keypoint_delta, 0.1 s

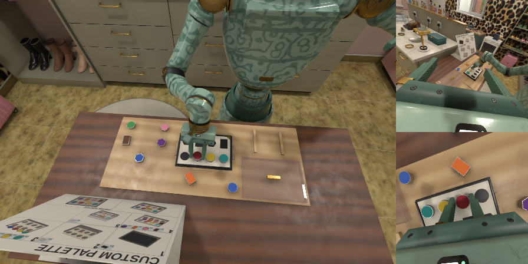R -16 642 280, -7 92 -39, -99 0 17, 32. L 462 288 341, -86 22 -47, -48 2 88, 110. Base. Camera 1484, -2 86 50, 100 2 0

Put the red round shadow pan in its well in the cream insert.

R501504500468501506531501495 L500500500 B500500500
